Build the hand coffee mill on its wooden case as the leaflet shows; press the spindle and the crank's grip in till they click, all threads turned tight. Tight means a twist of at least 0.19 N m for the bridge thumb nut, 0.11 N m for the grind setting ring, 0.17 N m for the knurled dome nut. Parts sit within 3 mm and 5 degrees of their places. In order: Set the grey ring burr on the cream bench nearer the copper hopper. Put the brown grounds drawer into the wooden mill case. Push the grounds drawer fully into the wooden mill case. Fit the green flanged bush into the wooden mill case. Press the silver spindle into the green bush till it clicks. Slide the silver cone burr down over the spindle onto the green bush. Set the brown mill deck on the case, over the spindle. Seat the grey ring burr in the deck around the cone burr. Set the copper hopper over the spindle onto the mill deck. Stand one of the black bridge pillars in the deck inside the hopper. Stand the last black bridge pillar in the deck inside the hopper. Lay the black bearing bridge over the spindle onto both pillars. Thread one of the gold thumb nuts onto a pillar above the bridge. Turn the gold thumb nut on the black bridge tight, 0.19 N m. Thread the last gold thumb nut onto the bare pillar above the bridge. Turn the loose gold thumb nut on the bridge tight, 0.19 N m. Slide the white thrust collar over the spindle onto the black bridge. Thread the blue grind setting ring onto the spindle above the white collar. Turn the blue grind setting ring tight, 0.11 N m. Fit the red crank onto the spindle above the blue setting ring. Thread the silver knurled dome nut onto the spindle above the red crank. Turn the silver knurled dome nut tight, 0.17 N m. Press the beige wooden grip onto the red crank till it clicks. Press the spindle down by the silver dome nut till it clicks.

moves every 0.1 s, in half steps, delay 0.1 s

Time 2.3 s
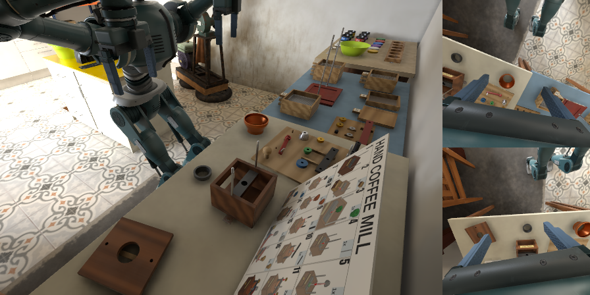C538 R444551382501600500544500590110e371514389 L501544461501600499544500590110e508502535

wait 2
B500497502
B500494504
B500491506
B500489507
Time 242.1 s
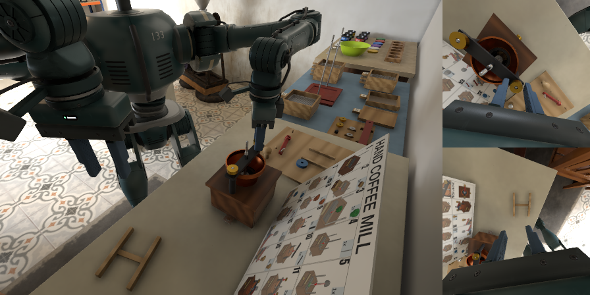C538 R451560313500600500401500511040e379521328 L519584362500600500490500600031e556529427

L500500500500420500500
L500500500500464500500
L502500499
L502500499500502500500
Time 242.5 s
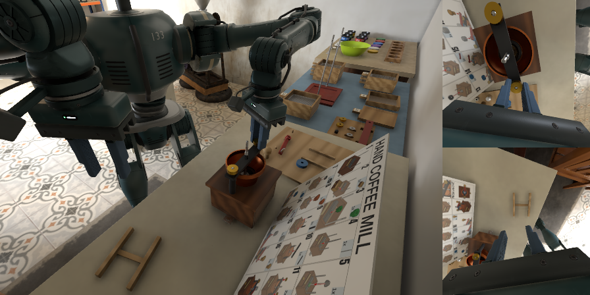C538 R451560313500600500401500511040e379521328 L518584362500600500455499589022e556528427

L502502499500538500500
L502504499498584501500
L502504499498612501500e501504502
L502504499498618501500
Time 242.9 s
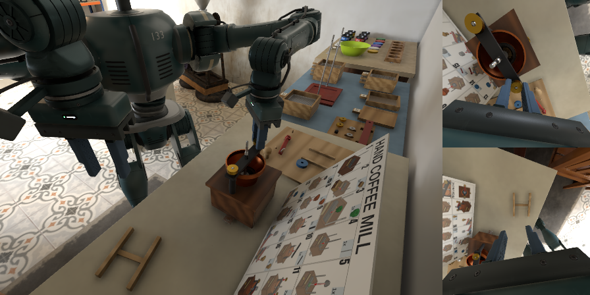C538 R451560313500600500401500511040e379521328 L518584362500600500512500599022e556529427

L502504499498618501500
L502504499500618503500
L502504499500620503500e500508497
L502504499498620501500
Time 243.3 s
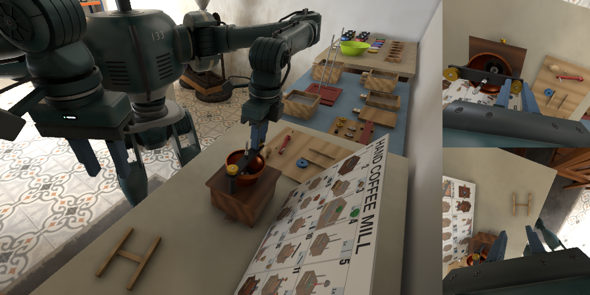C538 R451559313500600500401500510040e379521328 L518584362500600500581500558022e556531427

L502504499498620501500
L500504500498620501500e500506500
L500504500500620503500
L500504500500620503500
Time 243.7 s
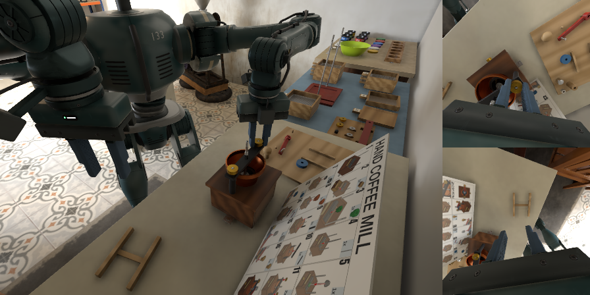C538 R451560313500600500401500511040e379521328 L518584362500600500599500488022e556532427

L500504500500618503500e501504502
L500504500500620503500
L500504500500620503500
L500504500500620503500
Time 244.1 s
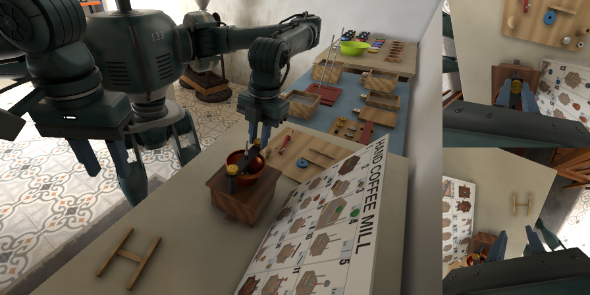C538 R451560313500600500401500511040e379521328 L518584362500600500558500419022e557533427

L500504500500620503500e501504502
L500504500501618502500
L500504500501620502500
L500504500501620502500
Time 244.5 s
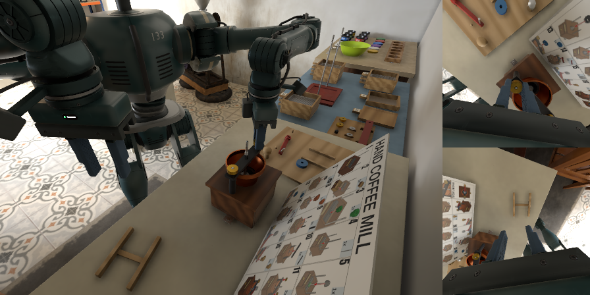C538 R451560313500600500401500510040e379521328 L518584362500600500479500402022e557534427

L500504500501620502500e501504502
L500504500501620502500
L500504500501620502500
L500504500501618502500
